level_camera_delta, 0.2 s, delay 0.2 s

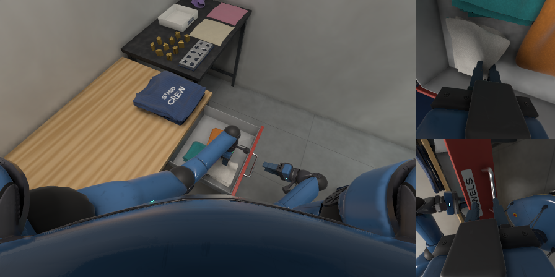R 304 812 248, -70 55 46, 49 83 -26, 34. L 99 855 292, -5 96 -28, 45 27 85, 16. Base. Head 0 63. Camera 1567, 0 89 46, 100 0 0

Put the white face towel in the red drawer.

R500500500 L506528513501499498494 B500500500
